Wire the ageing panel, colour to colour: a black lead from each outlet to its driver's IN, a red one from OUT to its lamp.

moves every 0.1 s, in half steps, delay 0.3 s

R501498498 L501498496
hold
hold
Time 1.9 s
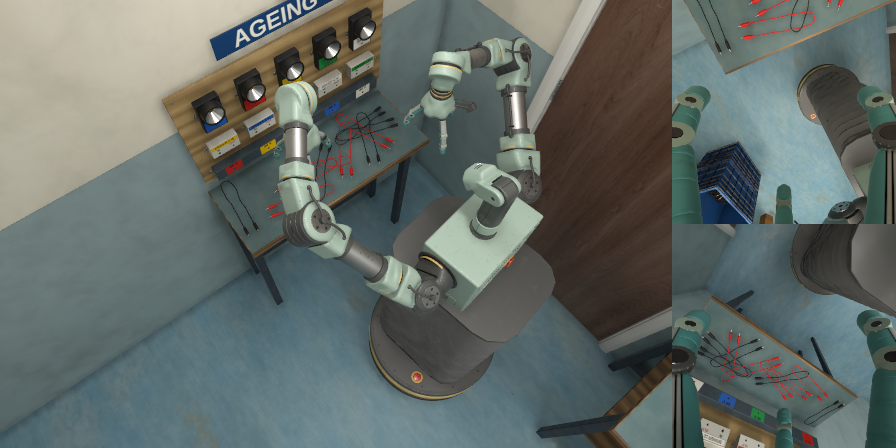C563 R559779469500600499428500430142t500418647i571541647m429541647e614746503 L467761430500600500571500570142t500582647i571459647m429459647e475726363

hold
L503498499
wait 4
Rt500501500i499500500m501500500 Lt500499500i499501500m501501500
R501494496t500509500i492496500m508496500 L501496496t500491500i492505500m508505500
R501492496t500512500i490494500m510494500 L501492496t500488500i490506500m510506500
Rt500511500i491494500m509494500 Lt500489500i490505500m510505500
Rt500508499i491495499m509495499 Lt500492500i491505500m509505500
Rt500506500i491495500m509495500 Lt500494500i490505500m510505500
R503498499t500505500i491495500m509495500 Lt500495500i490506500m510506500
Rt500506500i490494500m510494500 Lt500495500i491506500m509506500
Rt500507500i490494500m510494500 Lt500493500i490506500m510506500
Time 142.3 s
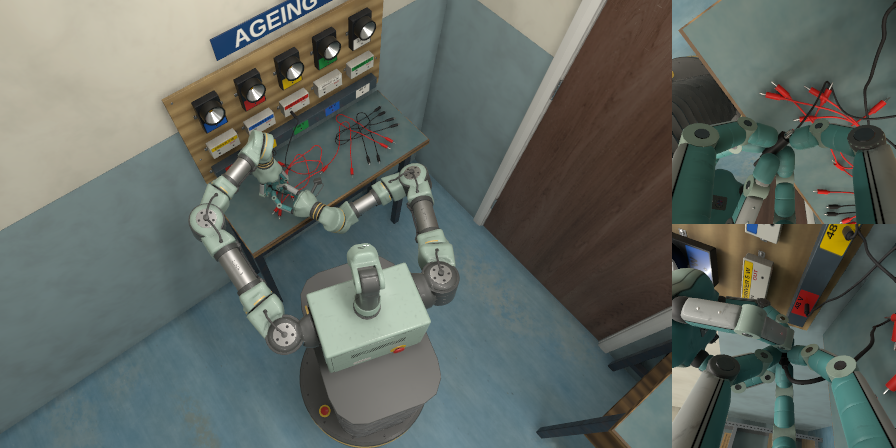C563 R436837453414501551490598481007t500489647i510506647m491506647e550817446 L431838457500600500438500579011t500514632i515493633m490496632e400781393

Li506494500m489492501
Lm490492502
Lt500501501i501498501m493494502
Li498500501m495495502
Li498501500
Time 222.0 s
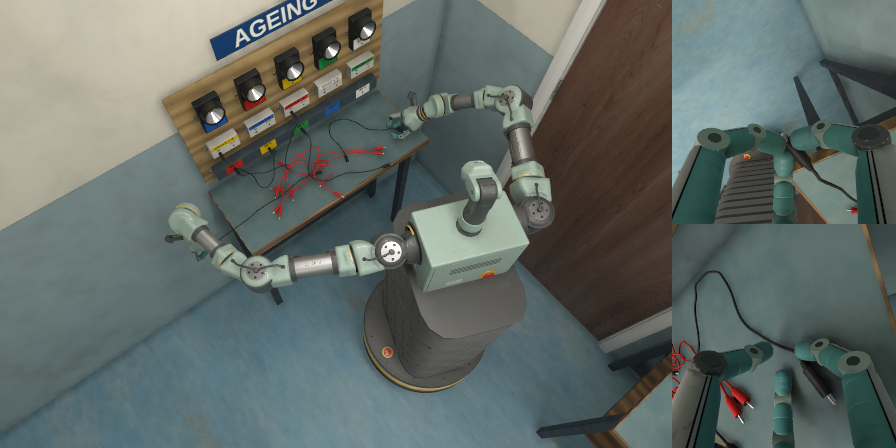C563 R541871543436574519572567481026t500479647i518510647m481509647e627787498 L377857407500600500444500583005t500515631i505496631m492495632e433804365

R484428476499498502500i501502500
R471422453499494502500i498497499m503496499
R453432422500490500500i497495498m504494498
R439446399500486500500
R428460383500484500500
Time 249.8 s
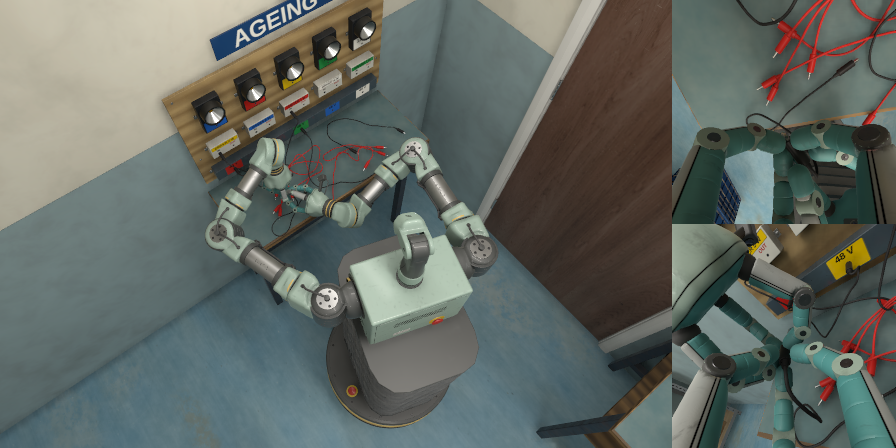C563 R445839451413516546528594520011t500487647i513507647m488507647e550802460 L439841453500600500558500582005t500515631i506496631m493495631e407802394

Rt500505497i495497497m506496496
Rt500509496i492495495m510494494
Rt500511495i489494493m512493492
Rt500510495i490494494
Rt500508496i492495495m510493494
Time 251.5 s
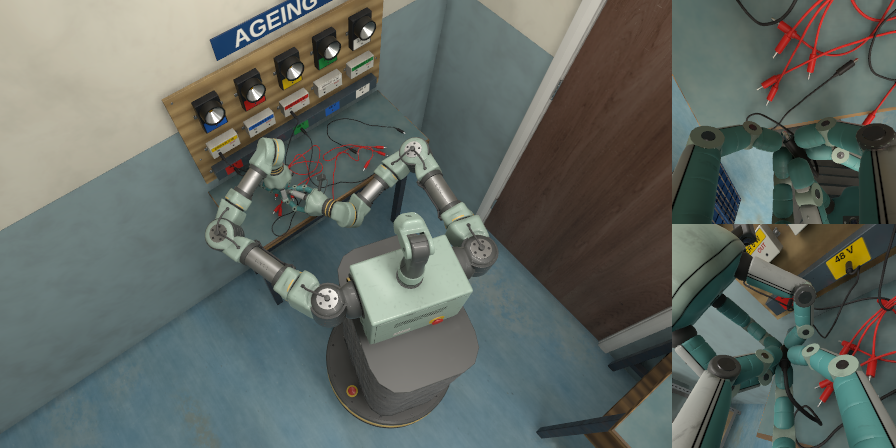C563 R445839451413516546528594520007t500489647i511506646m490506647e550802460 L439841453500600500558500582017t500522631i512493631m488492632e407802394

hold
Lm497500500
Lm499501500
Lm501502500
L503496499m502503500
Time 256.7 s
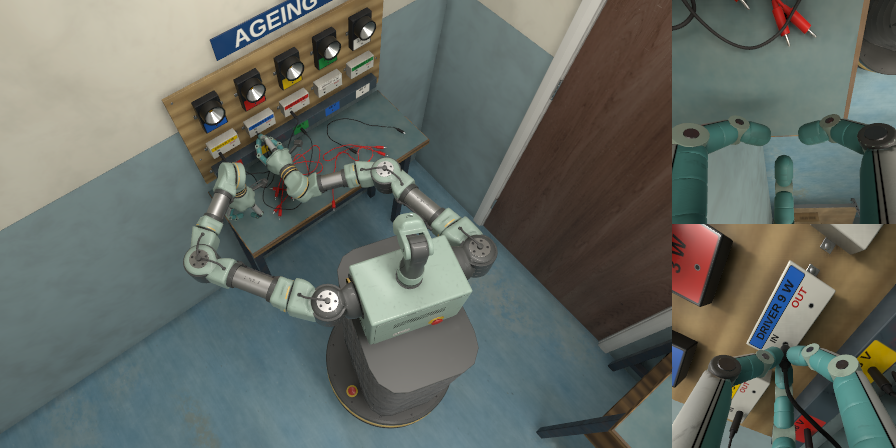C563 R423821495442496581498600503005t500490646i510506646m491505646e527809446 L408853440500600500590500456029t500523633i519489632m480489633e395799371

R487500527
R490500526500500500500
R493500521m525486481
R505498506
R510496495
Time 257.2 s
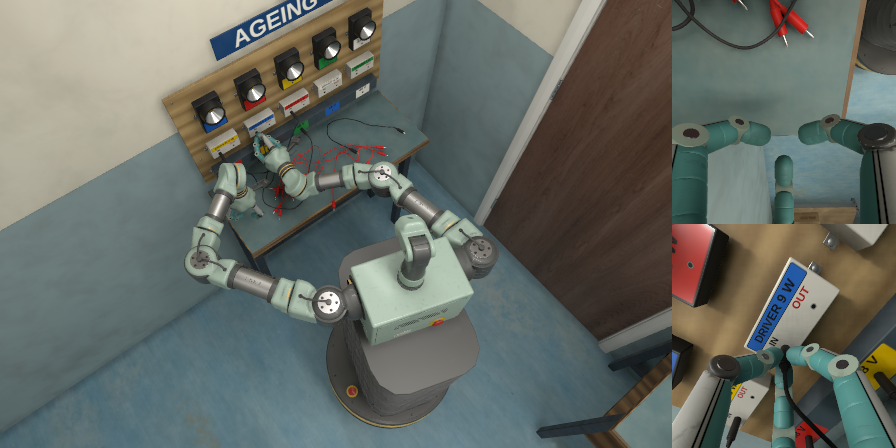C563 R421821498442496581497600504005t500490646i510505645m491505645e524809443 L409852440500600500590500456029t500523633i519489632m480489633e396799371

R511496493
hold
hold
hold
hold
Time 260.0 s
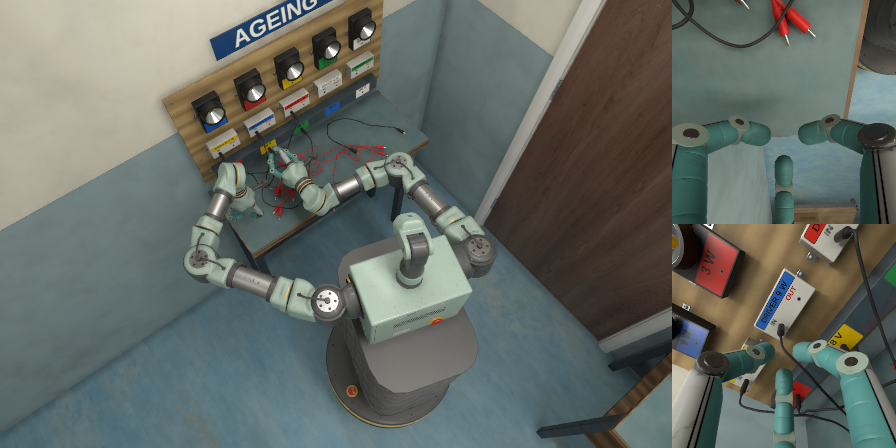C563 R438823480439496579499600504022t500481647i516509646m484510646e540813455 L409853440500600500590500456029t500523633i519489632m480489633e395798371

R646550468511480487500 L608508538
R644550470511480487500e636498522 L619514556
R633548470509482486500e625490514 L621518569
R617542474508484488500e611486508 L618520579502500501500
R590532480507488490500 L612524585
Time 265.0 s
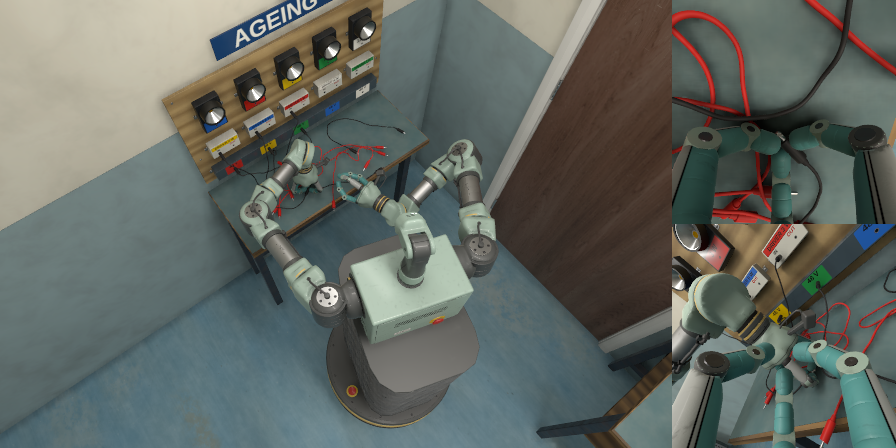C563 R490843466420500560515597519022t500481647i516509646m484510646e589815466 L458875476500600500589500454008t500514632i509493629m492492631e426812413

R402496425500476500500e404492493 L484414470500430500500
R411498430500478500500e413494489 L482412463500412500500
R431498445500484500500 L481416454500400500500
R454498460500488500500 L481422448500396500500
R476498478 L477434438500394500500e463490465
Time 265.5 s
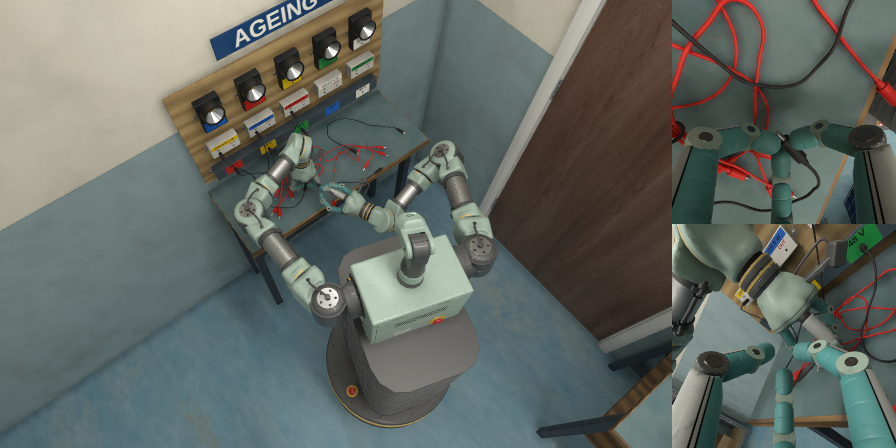C563 R471842452412500548512597521022t500481647i516509646m484510646e570815465 L456861473500600500599500483008t500514632i509493630m492492631e422805410

R491496489500496500500 L473444433500396500500e459502458
L468462433500402500500
L467474437500412500500
L474484450498430499500
L482488465498450499500
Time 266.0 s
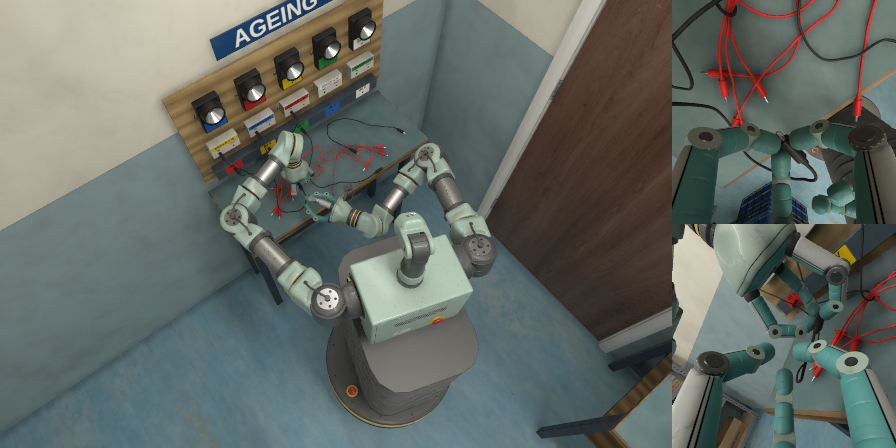C563 R463842445409500542510597522022t500481647i516509646m484510646e564815464 L451847462500600500587500550008t500514632i509493630m492492631e415802403

L490494480497472501500
L497496491
hold
R503498499
hold
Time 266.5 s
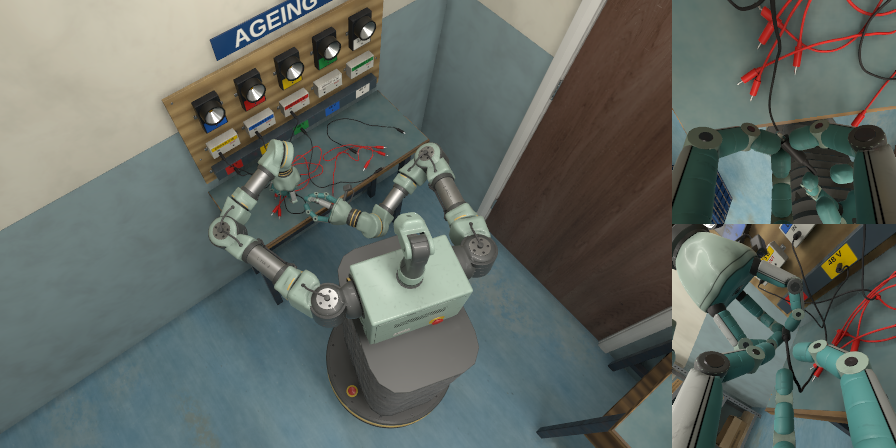C563 R463842445409500542510597522022t500481647i516509646m484510646e564814464 L445844452500600500552500585008t500514632i509493630m492492631e408803396

hold
hold
L504496499
hold
hold
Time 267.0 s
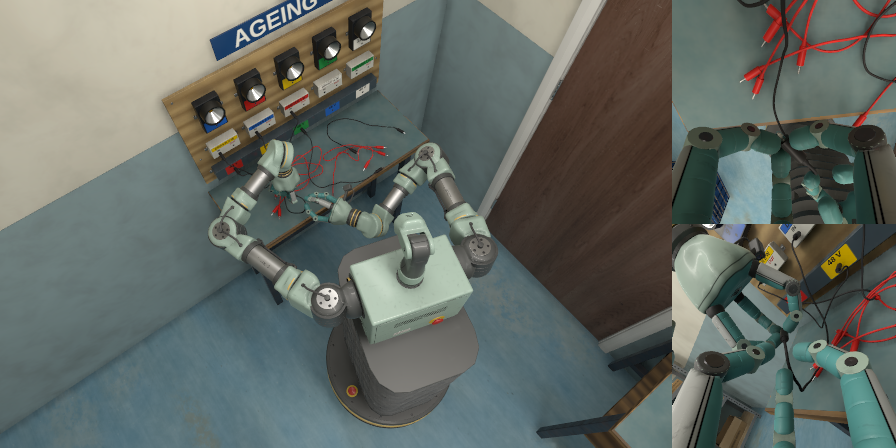C563 R463842445409500542510597522022t500481647i516509646m484510646e564815464 L445844452500600499552501586008t500514632i509493630m492492631e408803396

hold
hold
B501499500
B504492498
R504498499 L504498499 B509480496
L508498502500500500500 B515466493
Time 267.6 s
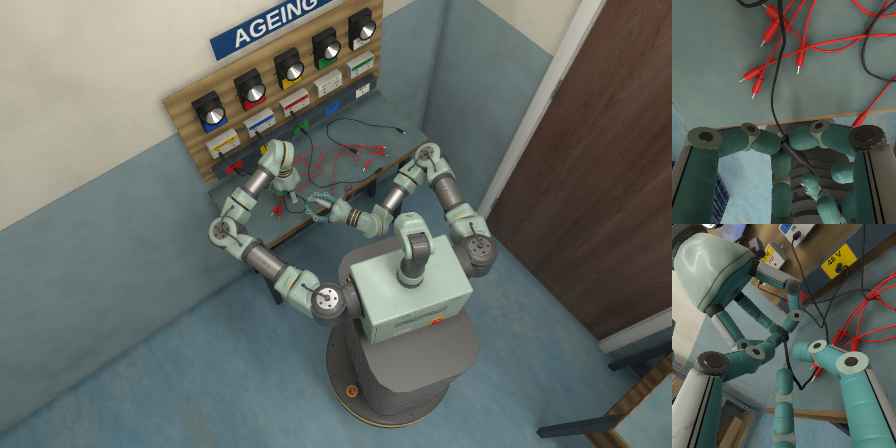C563 R463842445409500542510597522022t500481647i516509646m484510646e564815464 L445844452500600499552501585008t500514632i509493630m492492631e408803396

B521454490
B525445488
B527440487
B527440487
B526442488
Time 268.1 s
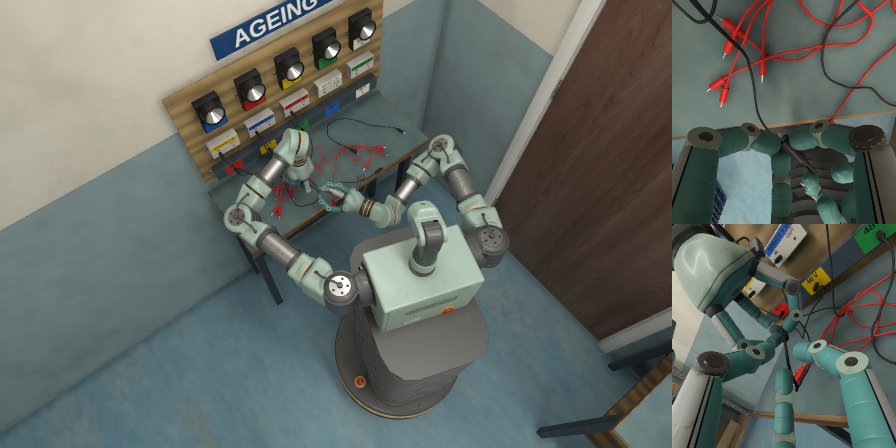C563 R480842461410500544511597522022t500481647i516509646m484510646e582815476 L463844468500600500554500584008t500514632i509493630m492492631e425803413

B523448489
B520456491
R499496496 B515467492
B509480495
hold
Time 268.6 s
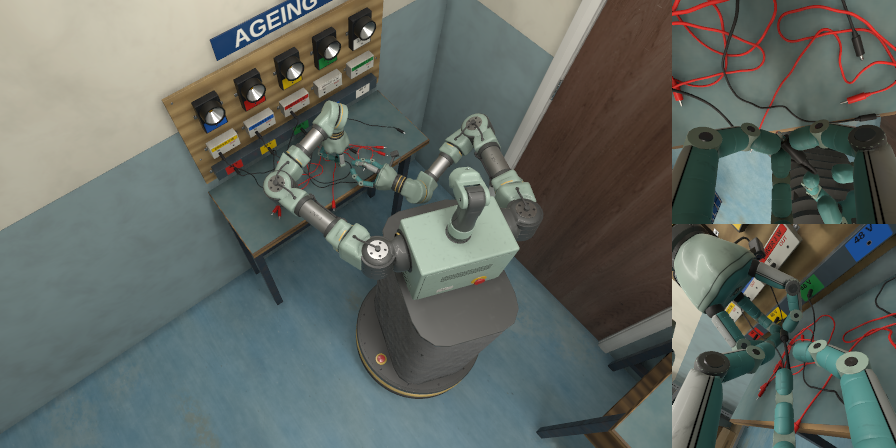C563 R507842483412500547511597521022t500481647i516509646m484510646e609815494 L490844491500600499558501582008t500514632i509493630m492492631e449803437

hold
hold
hold
L507498504
hold
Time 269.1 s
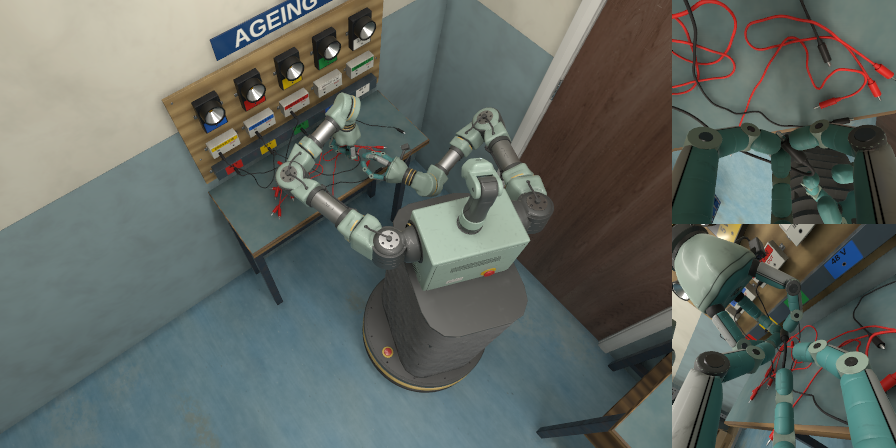C563 R511842486412500548512597522022t500481647i516509646m484510646e614815498 L494844494500600500558500581008t500514632i509493630m492492631e453803441

hold
hold
hold
hold
hold
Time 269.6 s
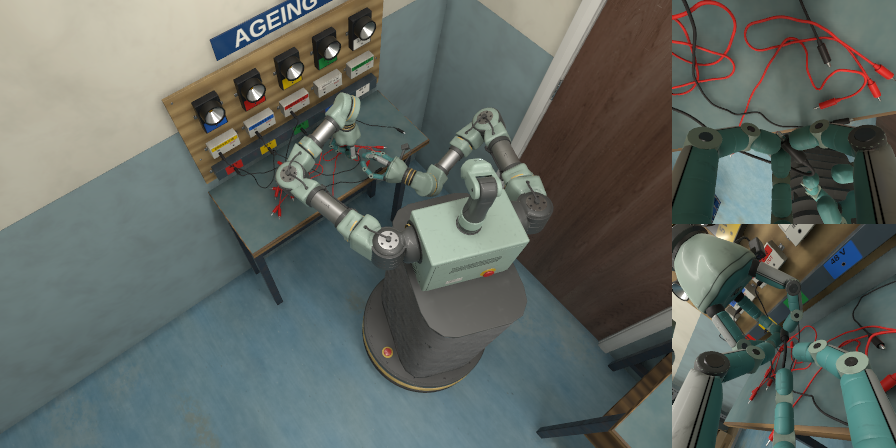C563 R512842487412500548512597521022t500481647i516509646m484510646e614815498 L495844495500600499558501581008t500514632i509493630m492492631e454803442

hold
R497500510506498495500
R487504521511496493500
R474504530511496491500
R464502528
R460496521
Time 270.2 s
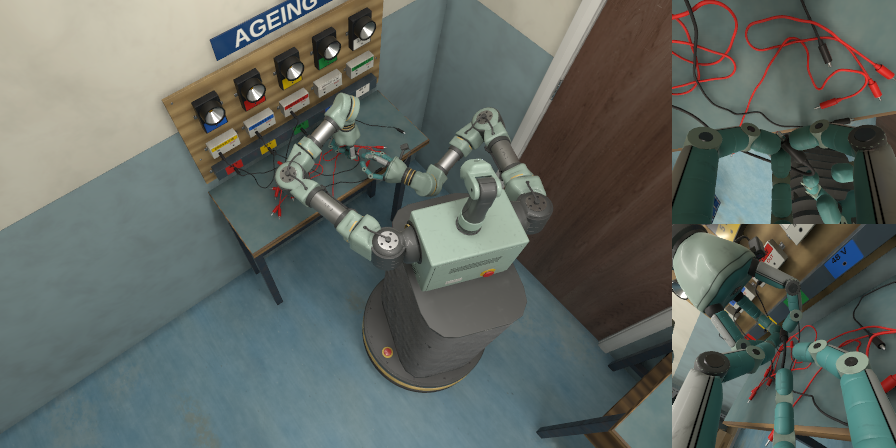C563 R511843488412501548513596524022t500481647i516509646m484510646e614813498 L495844495500600500558500581008t500514632i509493630m492492631e454803442

R460492515t500504500i497499500m503498500
R466490508t500505500i496498500m504497500
R474490504t500505500
R485492502t500505500i496498500m504497500
Rt500499500i496498500m504497500
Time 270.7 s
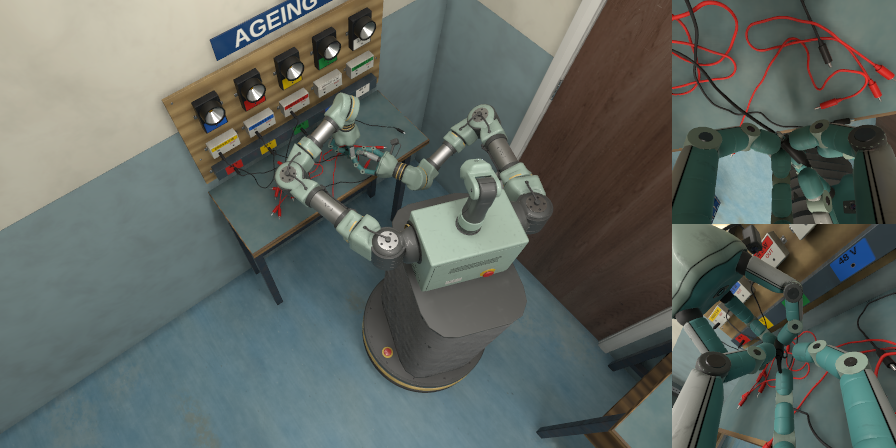C563 R503843493411502547516595527019t500483647i515509646m484510646e609810497 L495844495500600500558500581008t500514632i509493630m492492631e454803442

Ri496498500m504498500
Ri496497500m504497500 Lt500497499i500503500m502504498
Rt500504499i497498498m503498498 Lt500496499i499503500
Rt500508498i493496496m507496496 Lt500496498i498503498m503505497
Rt500511496i489494493m511494493 Lt500495497
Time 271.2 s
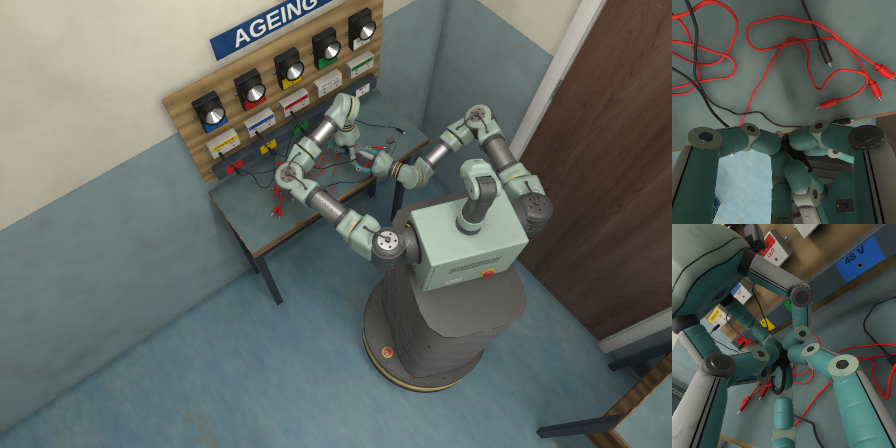C563 R501842493412502547516595526011t500485647i511506647m489506647e606809497 L495844495500600500558500581008t500514632i509493630m492492631e454803442

Lt500496498i499502499m502504498
Rt500509496m511494494
hold
Rt500507497i491494495m509494495
Rt500506497i493495496m508495496
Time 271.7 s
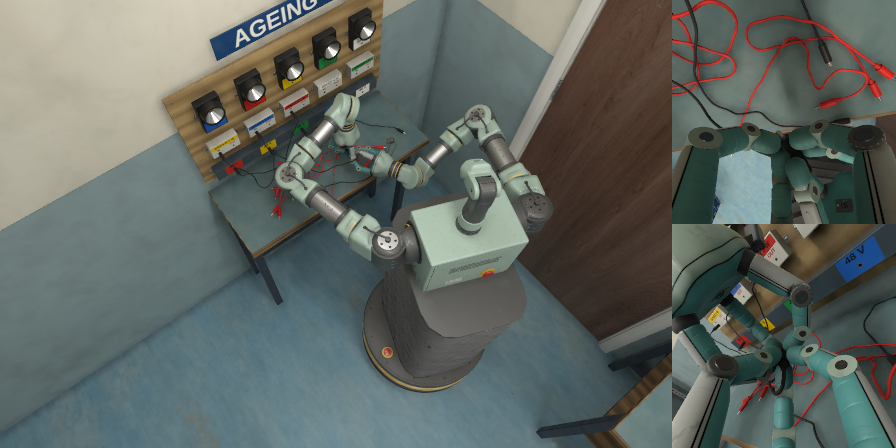C563 R501842493412502547516595526007t500489646i510506646m490506646e606809497 L495844495500600500558500581008t500514632i509493630m492492631e454803442

hold
hold
hold
Lt500497499
Lt500499499i500501499m501502499
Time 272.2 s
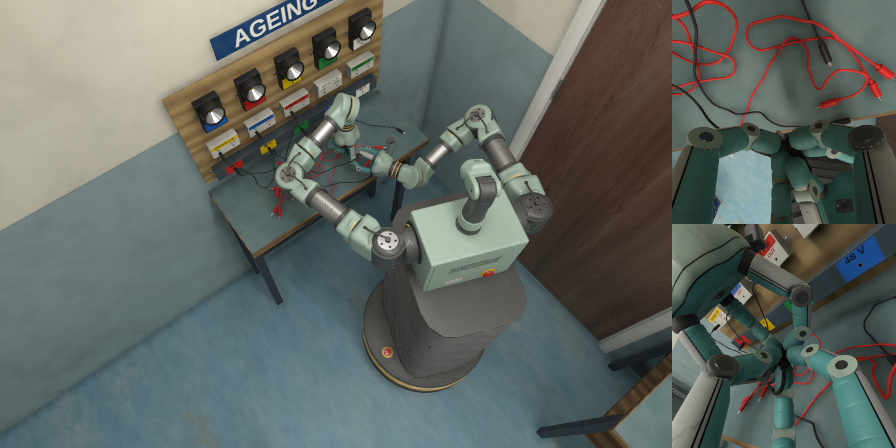C563 R501842493412502547516595526007t500489646i510506646m490506647e606809497 L495844495500600500558500581008t500514632i509493630m492492632e454803442

Lt500501500i501500500m499500500
Lt500502500i502499500m498499500
Lt500503500i503498500m497498500
Lt500504500i504498500m496498500
Lt500508500i507497501m491496500
Li507497502m491497501
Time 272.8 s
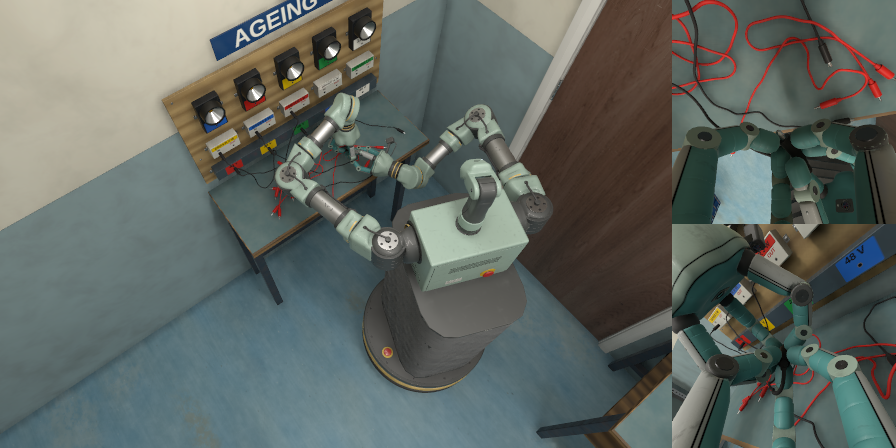C563 R501842493412502547516595526007t500489646i510506646m490506647e606809497 L495844495500600500558500581011t500516632i510492630m491491632e454803442

Lt500503500m492499501
Li503499501m494500501
Lm495501501
Lm495501501
Lm495501502
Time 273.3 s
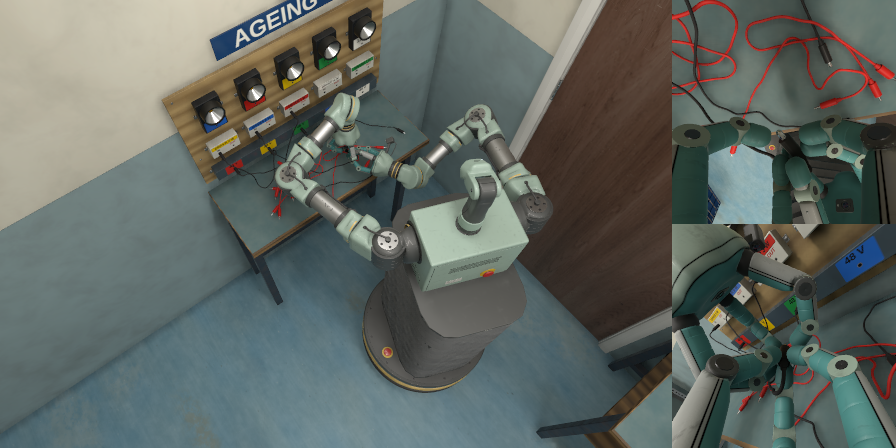C563 R501842493412502547516595526007t500489646i510506646m490506647e606809497 L495844495500600500558500581028t500524632i518489632m483488632e454803442

L498494499e499490502
Rt500507497i491494495m509494495e498500499 L492492504e498482499
Rt500508496i489494494m510493494 L488480505m496501502
Rt500506497i492495496m508495496 L487470502
L494452494m500500501
L504442480m503500499
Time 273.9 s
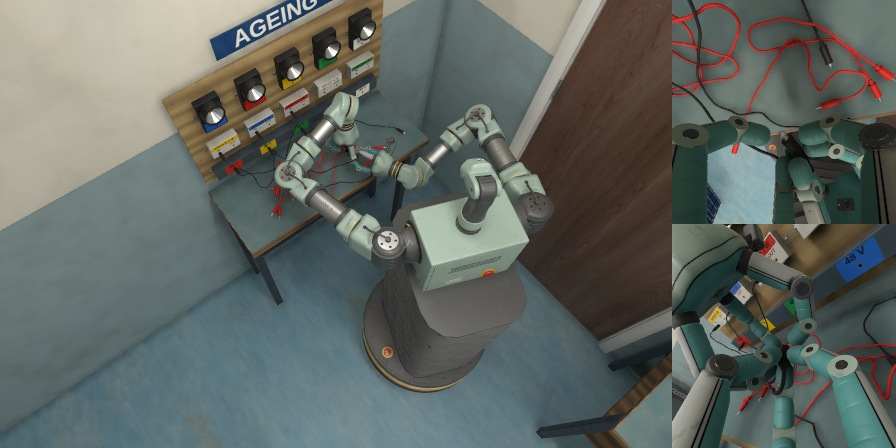C563 R501842493412501547516595527007t500489646i510506646m490506647e606809497 L493843496500600499558501581031t500523632i519488632m478489633e453801441

L506444456500496500500
L498456432500492500500
R501498509499504502500 L489476408500486500500
R497502522496510505500 L483490394499484502500
R494508553491520510500e493528496 L487500402499486502500
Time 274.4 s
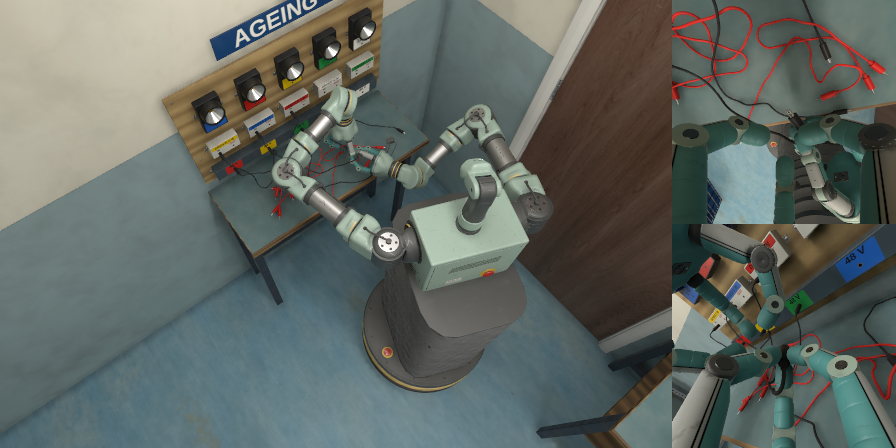C563 R501842493412501547516595526007t500488646i510506646m490506647e606809497 L493833490500600500557500582030t500523632i519489632m479489633e451794437

R491514581484530516500e486546491 L493502422497490501500
R488518612479542521500e477556486 L500500454498494499500
R484524631474550523500e464562480 L502500480
R478522636476548524500 L504512495
R472518630479542521500t500508496i491494494m510494494 L503532499
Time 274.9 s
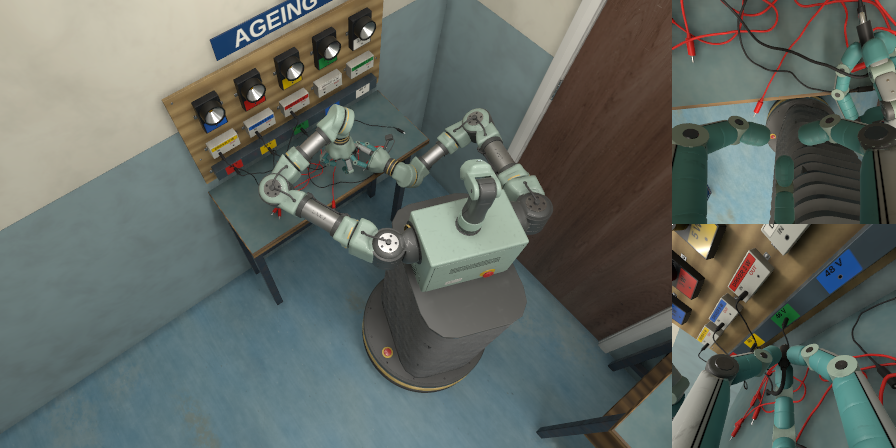C563 R499845506420499560511598517007t500488646i510506646m490506647e605816496 L490832472499600500549501587030t500523632i519489632m479489633e443796426

R468512607485530514500i489494494m511493494 L501566498
R467504584491518510500t500509496i489493494m511493493 L501594498
R471500558494508505500 L501598496e498572493
R480496536 L503580497
R488494517 L504546499
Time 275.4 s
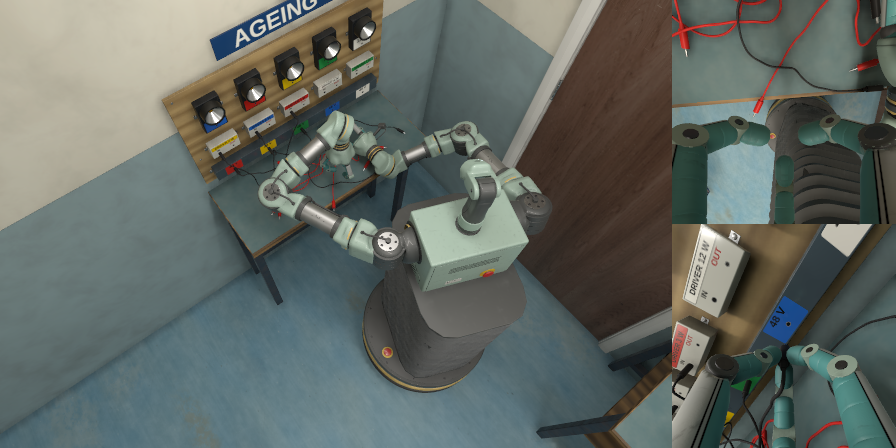C563 R493849533440500580501600501007t500489646i510506646m490506647e594824490 L490842472500600499549501587030t500523632i519489632m480489633e442802425

hold
hold
R503496499
hold
Rt500510495i488493493m512493493
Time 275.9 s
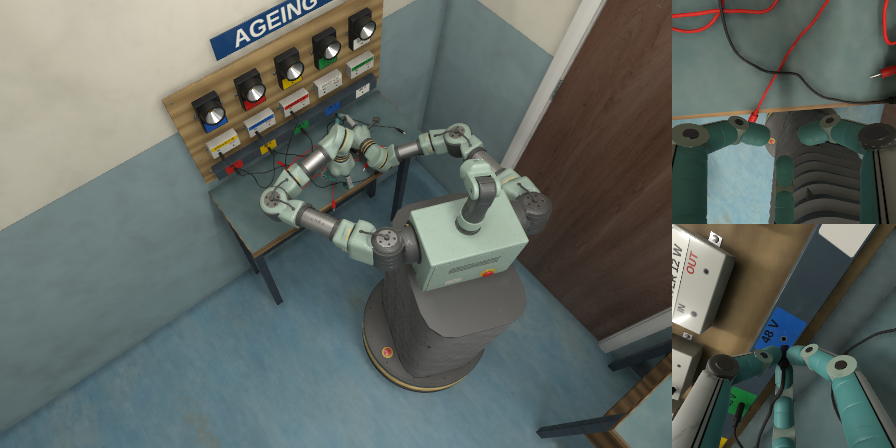C563 R490849538441500580500600500007t500489647i510506646m490506646e591823489 L490853471500600499549501587030t500523632i519489632m480489633e442810424

Rt500516491i480488486m520488486
Rt500521488i475485481m525485481
Rt500521487m525485480
Ri475485481
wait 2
R499498502505504504500
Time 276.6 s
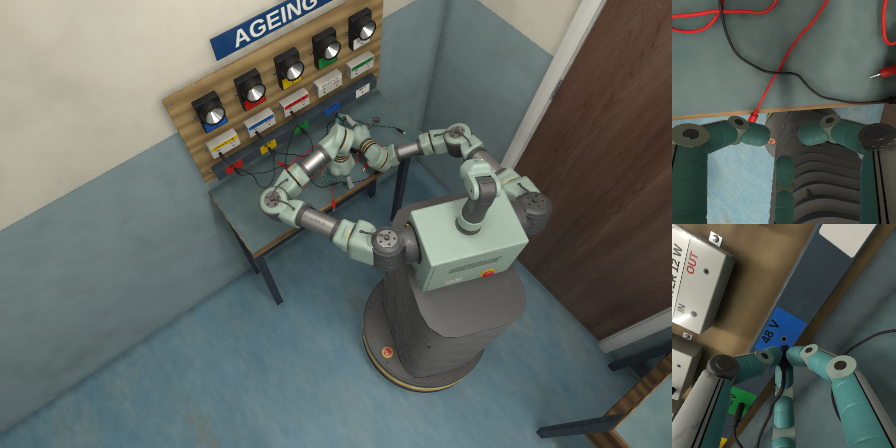C563 R490849538441500580500600500005t500489646i509506646m491506646e591823489 L490853471500600499549501587030t500523632i519489632m480489633e442810424

R494500506510506507500
R491500510510506507500
R489498513
R491496514
R493498515
R491498514
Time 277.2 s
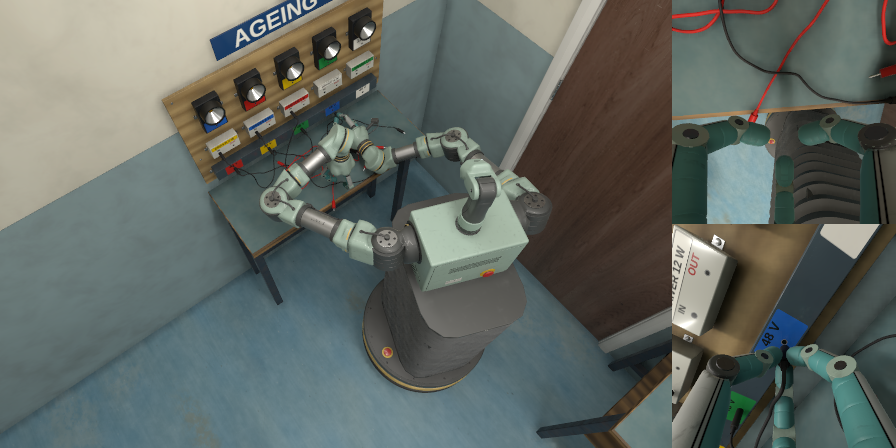C563 R489849539443495582497600504005t500489646i509506646m491506646e588826487 L490853471500600499549501587030t500523632i519489632m480489633e442810424

R488500517
R486500523 L501498498
R485500527
hold
hold
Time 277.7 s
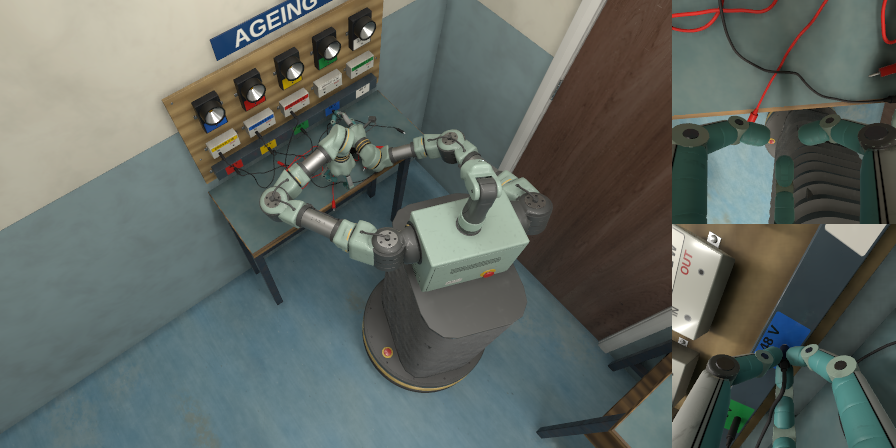C563 R487849542443494582496600505005t500490646i509506646m491506646e585826485 L490853471499600499549501587030t500523632i519489632m480489633e442810424

R501496504
R508494496
R508494494
hold
hold
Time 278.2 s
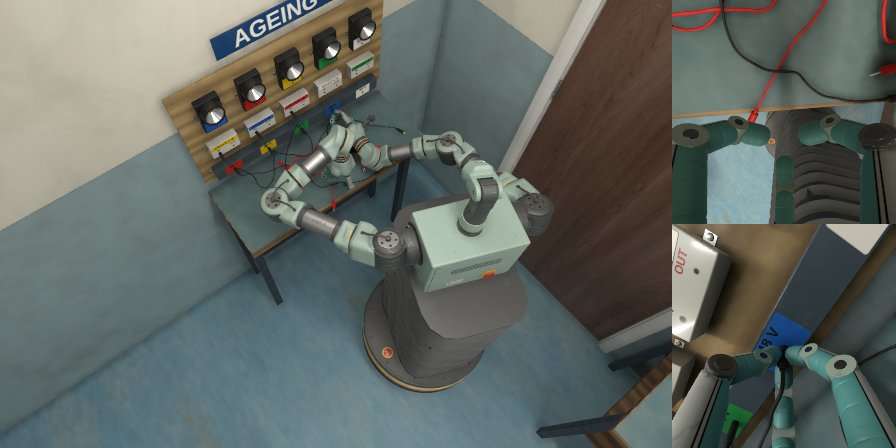C563 R486849543443494582496600505005t500488646i509505645m492505645e583826484 L490853471500600499549501587030t500523632i519489632m480489633e442810424

hold
hold
Rt500521488m524486483
Rt500515491i482490487m517490488
Rt500503497i495497496m504497496
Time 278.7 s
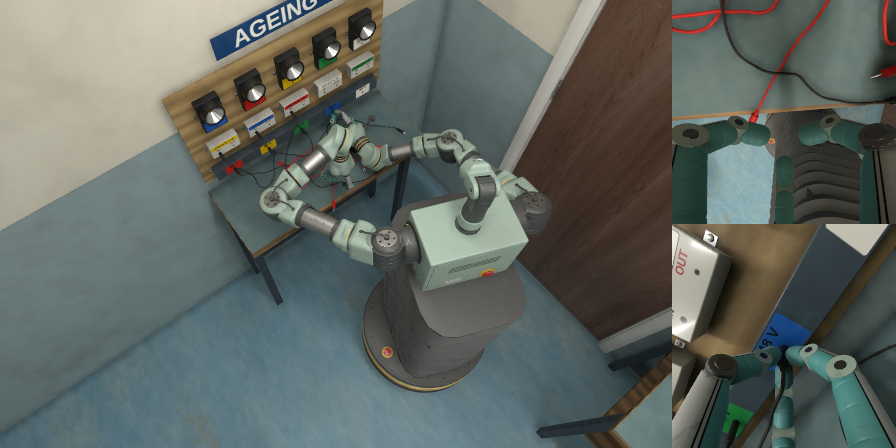C563 R486849543443494582497600505005t500489646i509505646m491505645e585826485 L490853471500600499549501587030t500523632i519489632m480489633e442810424

Rt500495500i505503501m495503501
Rt500494500i506504501m494504501
Rt500494501i506504501m494504502
Rt500497501i503502501m496502501
Rt500500501i501500500m499500500
R503498497t500501500
